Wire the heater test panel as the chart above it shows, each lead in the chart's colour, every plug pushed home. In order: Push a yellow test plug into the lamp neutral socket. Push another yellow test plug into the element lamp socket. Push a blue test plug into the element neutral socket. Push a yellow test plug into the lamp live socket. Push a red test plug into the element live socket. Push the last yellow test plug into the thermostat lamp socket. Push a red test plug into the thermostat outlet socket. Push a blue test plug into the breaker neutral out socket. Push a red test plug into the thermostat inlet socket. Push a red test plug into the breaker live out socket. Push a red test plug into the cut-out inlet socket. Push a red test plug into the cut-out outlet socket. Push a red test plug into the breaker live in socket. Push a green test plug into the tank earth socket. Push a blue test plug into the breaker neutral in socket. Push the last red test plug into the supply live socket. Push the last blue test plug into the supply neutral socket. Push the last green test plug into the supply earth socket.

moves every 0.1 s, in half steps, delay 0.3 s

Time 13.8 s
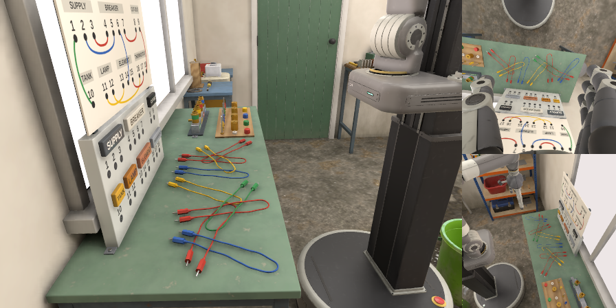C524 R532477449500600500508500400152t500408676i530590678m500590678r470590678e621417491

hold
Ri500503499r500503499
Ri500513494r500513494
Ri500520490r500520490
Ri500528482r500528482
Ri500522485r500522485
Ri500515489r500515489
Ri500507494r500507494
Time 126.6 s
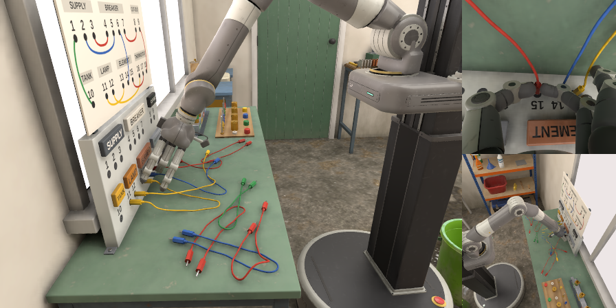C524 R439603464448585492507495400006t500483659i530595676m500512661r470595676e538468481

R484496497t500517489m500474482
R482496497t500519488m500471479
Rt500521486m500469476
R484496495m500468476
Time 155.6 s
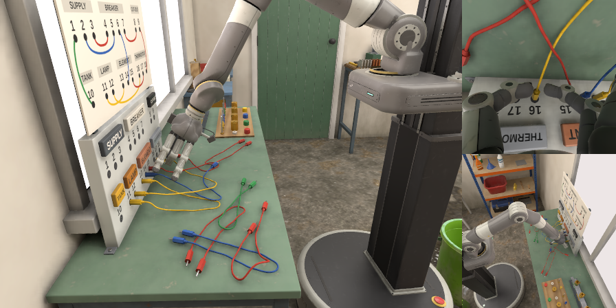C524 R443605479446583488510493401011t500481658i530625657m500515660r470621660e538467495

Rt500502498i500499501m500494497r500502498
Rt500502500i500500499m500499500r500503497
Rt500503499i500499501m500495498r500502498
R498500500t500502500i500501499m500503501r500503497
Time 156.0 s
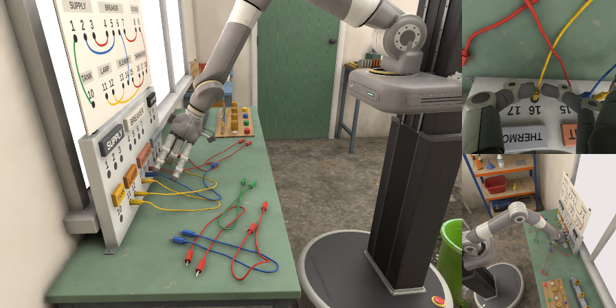C524 R443605479446583488510493401006t500482658i530624657m500512660r470621660e538467495

R492500500t500501500i500504496
R486498499t500504500i500502498m500496501r500505495
R484498499i500502498m500496501
R482498499t500504501m500495500
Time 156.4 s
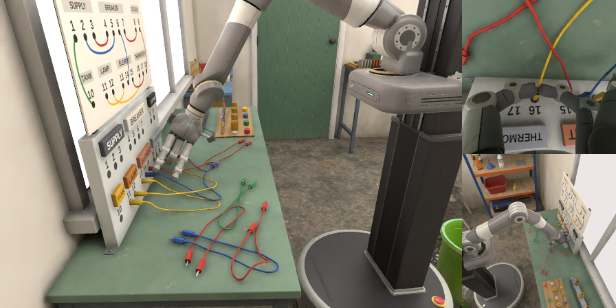C524 R442605479446583488510493401003t500485657i530623659m500511659r470619662e538467495

R478496499t500503499i500502498m500494497r500505496
R472494499t500510494i500499501m500483489r500502499
R468494497t500516489i500495504m500473480r500498502
R466494495t500518488i500492506m500471478r500493506
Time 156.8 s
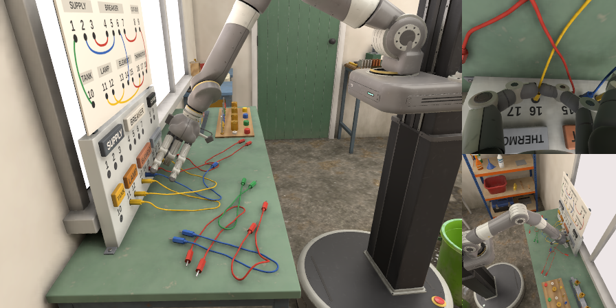C524 R441605480447584489509493401000t500487657i530622659m500510661r470620661e537469497

Rt500517489i500491507m500472480r500492506
Ri500492506m500472481r500491506
Ri500492505r500494504
Rr500498501
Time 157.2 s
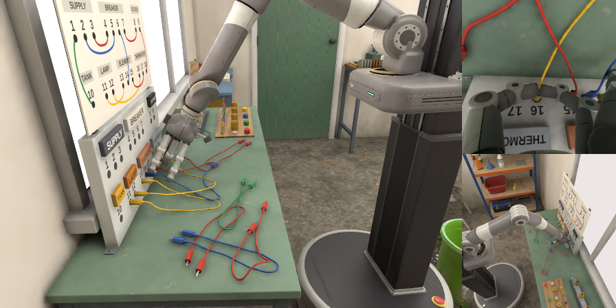C524 R440605480447584489509493401000t500488656i530615665m500509658r470615665e537470498

Ri500495503
Ri500493504
Rt500516490i500493504m500473482r500502499
R478496495t500510494i500500499m500481488r500503498
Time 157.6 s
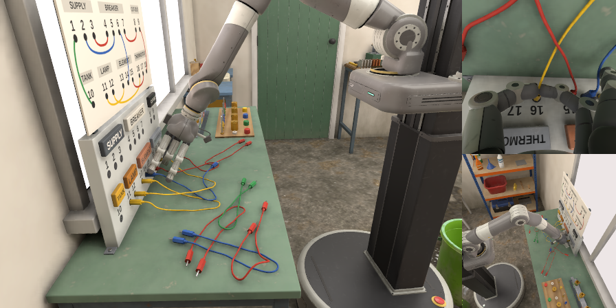C524 R440605480447584489509492401000t500488656i530607670m500509658r470608670e537470498

R482496495t500498499i500514491m500498497r500509493
R490496496t500489503i500520486m500511502r500514489
R498494498t500488503m500514502r500514489
R512488501t500487504i500508493m500515504r500512490
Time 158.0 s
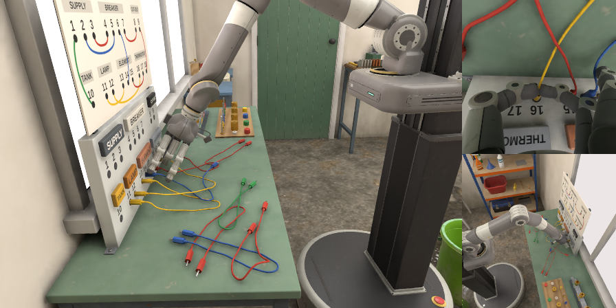C524 R440605480447584488509492401000t500487656i530607670m500509658r470609670e537470498

R522482505t500489503m500507501r500508493
R530472507t500496501i500505496m500501501
R529458513t500501500m500499500
R529442519i500504496r500505496
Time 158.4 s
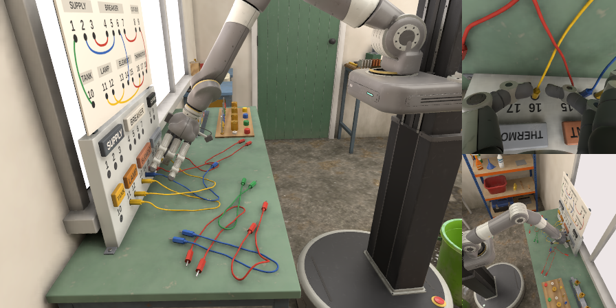C524 R442603479446583488510493401024t500475658i530620661m500523660r470620661e538466496

R529436527
R528438541500502498500r500502498
R527448559500506498500
R529464577500508498500
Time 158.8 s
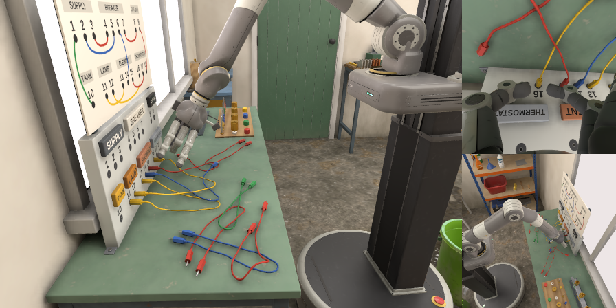C524 R449591484446583489510493401023t500476658i530624657m500522660r470624658e546455500

R528482585500508498500
R521506575500508498500
R511526559500506498500
R502550536500504498500
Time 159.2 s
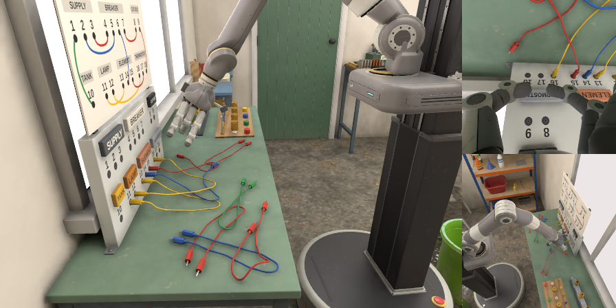C524 R456583500446584492504493400023t500476658i530625657m500522660r470624657e555448512

R493562518
R490562504
R490554500
R494540500
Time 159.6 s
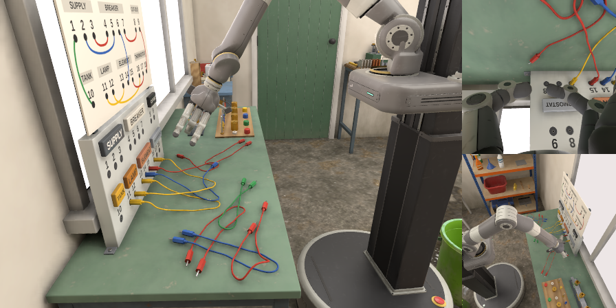C524 R457592508447584493501493400023t500476658i530625657m500522660r470624657e551453515

R496526500
R498512502
hold
hold
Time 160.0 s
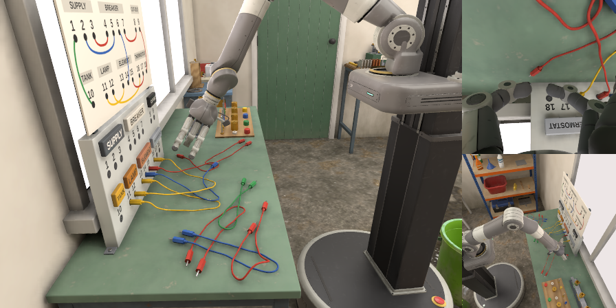C524 R455602509447584493501493400023t500476658i530625657m500522660r470624657e545460512

hold
R490518498
R480536497500498500500
R476548497
R478546499500498500500
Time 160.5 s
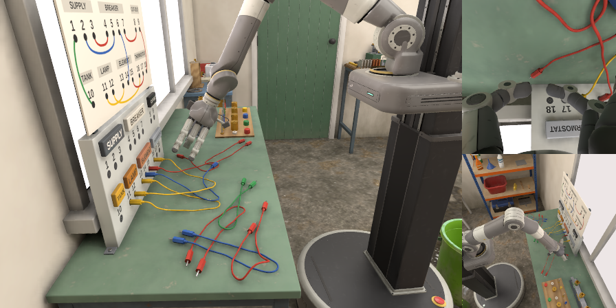C524 R455603509447584494501493400023t500476658i530625657m500522660r470624657e543462512

R484536497
R490524500
R496512500
Rt500504500m500496500
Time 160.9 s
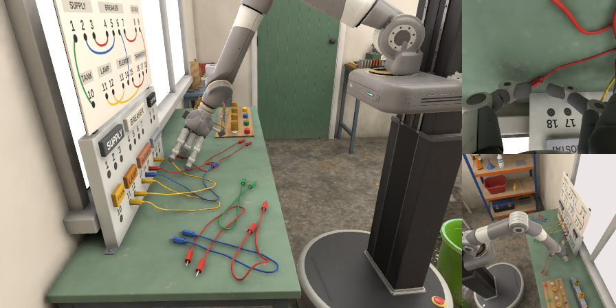C524 R450612508447585493503493400023t500476658i530625657m500522660r470625657e538471513

Rt500504500m500495500
Rm500495500
Rt500503500m500495500
Rt500503500m500495500
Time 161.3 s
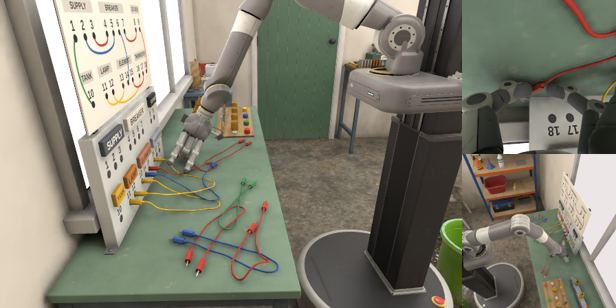C524 R449614508447584492503492400019t500478658i530627655m500520660r470625656e538472514

Rt500501499i500497503m500495497r500498502
Rt500502499i500495504m500495497r500496504
Rt500502499i500494505m500495498r500495505
Ri500494505r500496503
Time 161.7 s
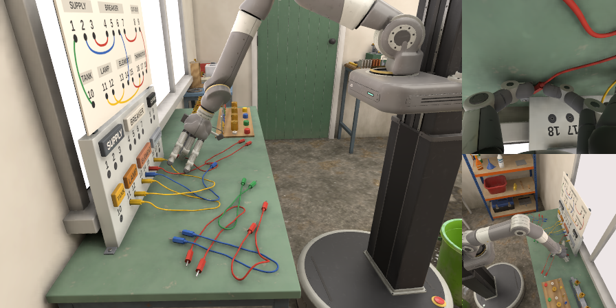C524 R449614508447584491503492400011t500481658i530627655m500516661r470625656e538472514

Rt500503499i500496504m500496499r500497503
Rt500504499i500495504m500495498r500497502
Ri500495505r500494505
R500500500t500505498i500493506m500493497
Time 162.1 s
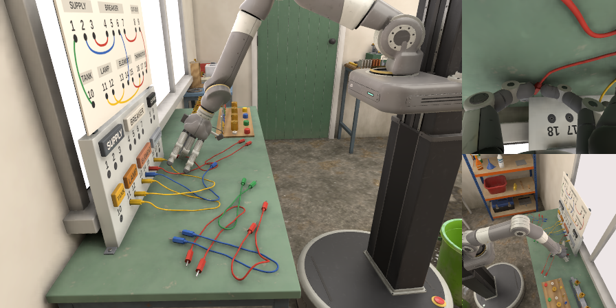C524 R449614508447584491504491400008t500481657i530625656m500512659r470622659e538472515

R500494500r500493505
R502480502504500500500t500506497i500493506m500492496
R508462504504498500500i500492506m500491496r500495504
R526448503502492500500t500507496i500493506m500490495r500496503
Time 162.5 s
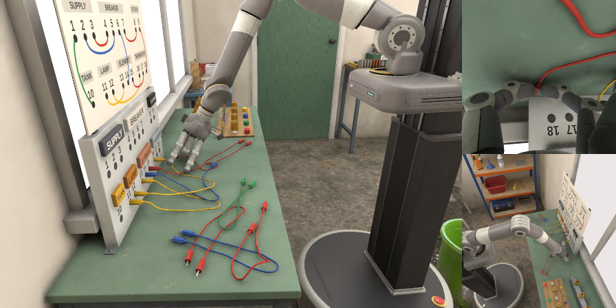C524 R449613507447584491504492400006t500482658i530624658m500512659r470620661e539471515

R548444500500486500500t500508496i500494505r500496503
R568450497500480500500i500495504m500489494r500496502
R577458485500476498500t500509495i500498501m500488493r500497502
R564468465500480498500i500500499m500487493
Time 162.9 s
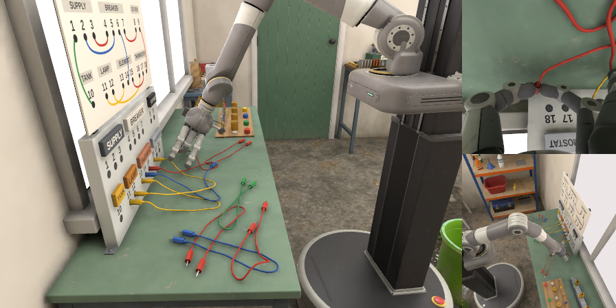C524 R453605508447584490508493401005t500482658i530616664m500511659r470614666e545462519

R536476450500488498500t500510495i500499500m500486493r500499501
R495486436500502498500i500497502m500485492r500498501
R459494436500516498500t500511494i500496503m500484491r500497502
R436502449500524498500t500512493i500493505m500483490r500494504
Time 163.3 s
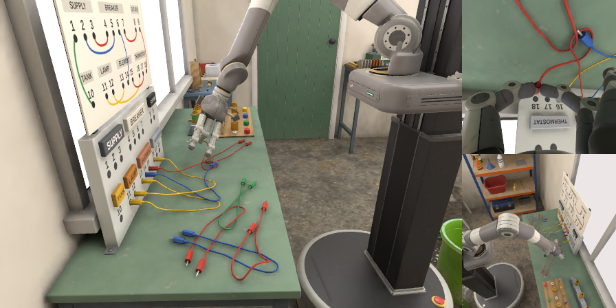C524 R467596503450585483522493403005t500483658i530612667m500511659r470611668e553453522

R429510469500526500500i500493504r500493504
R435520485500520500500t500513492m500482489
R444530494500512500500
R456528500t500514491m500481488r500501500
